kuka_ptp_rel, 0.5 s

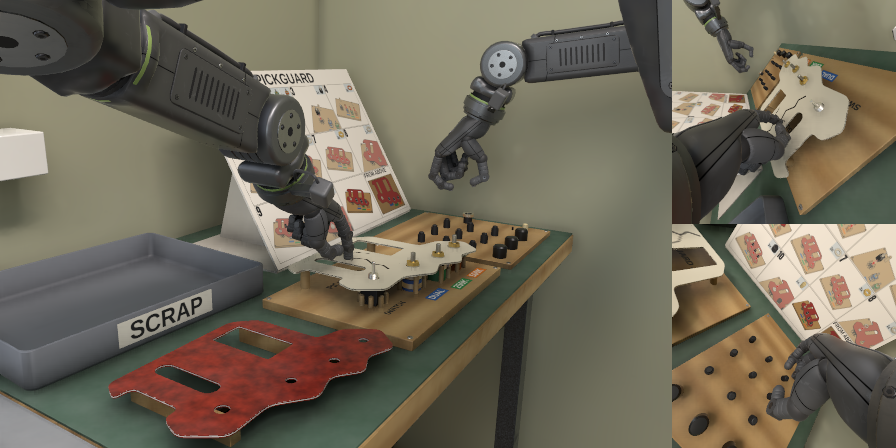R joints 68 49 -78 81 76 -60 0, 575 -264 72, -21 -14 -97, 83 50 -25, 15, tips 14 20 90, 14 59 91, 6 36 63, -8 34 56, -18 33 50. L joints 75 43 -104 102 70 -30 -9, 493 81 34, 14 2 -99, -32 95 -2, 0, tips 28 -66 80, 23 -98 100, 5 -33 54, -8 -32 50, -19 -32 46. Torso joints 793. Base. Camera -68 461 273, 78 -57 -26, -59 -81 1

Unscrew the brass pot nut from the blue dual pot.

R: PTP_REL {A1 -0.24, A2 -4.86, A3 -2.46, A4 12.11, A5 1.12, A6 -1.89, A7 -10.36}
R: GRIP(14.7)
L: PTP_REL {A1 -0.41, A2 -0.25, A3 -0.06, A4 -0.71, A5 0.29, A6 0.35, A7 -0.58}
L: GRIP(0.3)
L: SET_index({index_x 1.3, index_y 1.7, index_z 0.5})
